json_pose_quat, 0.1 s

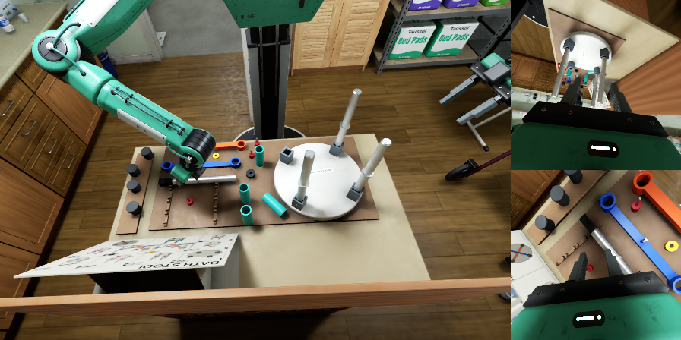R 480 -340 94, -15 -46 -88, -83 54 -14, 35. L 506 389 315, 9 -64 -77, 99 14 0, 56. Base. Camera 916 -107 766, -54 0 -84, 8 100 -5
{"right": {"position": [0.480, -0.340, 0.094], "rotation": [0.178, 0.446, -0.860, 0.173], "gripper": 0.035}, "left": {"position": [0.506, 0.389, 0.315], "rotation": [0.259, 0.618, 0.708, -0.225], "gripper": 0.056}, "base": [0.000, 0.000, 0.000]}

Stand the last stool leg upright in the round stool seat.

{"right": {"position": [0.467, -0.342, 0.095], "rotation": [0.219, 0.547, -0.781, 0.207]}, "left": {"position": [0.507, 0.389, 0.315]}}
